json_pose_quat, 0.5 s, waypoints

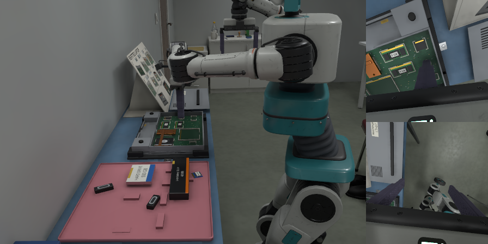R 298 -378 219, 0 0 -100, -96 -29 0, 128. L 475 -91 38, 1 -1 -100, 12 -99 1, 0. Base. Camera 19 1152 503, 32 -88 -35, -94 -32 -4
{"right": {"position": [0.298, -0.378, 0.219], "rotation": [0.000, -0.802, 0.597, 0.000], "gripper": 0.128}, "left": {"position": [0.475, -0.091, 0.038], "rotation": [0.004, 0.998, 0.060, 0.004], "gripper": 0.000}, "base": [0.000, 0.000, 0.000]}

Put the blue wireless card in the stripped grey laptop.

{"right": {"position": [0.299, -0.379, 0.219], "rotation": [0.000, -0.802, 0.597, 0.001]}, "left": {"position": [0.475, -0.091, 0.041], "rotation": [0.003, 0.998, 0.060, 0.002]}}
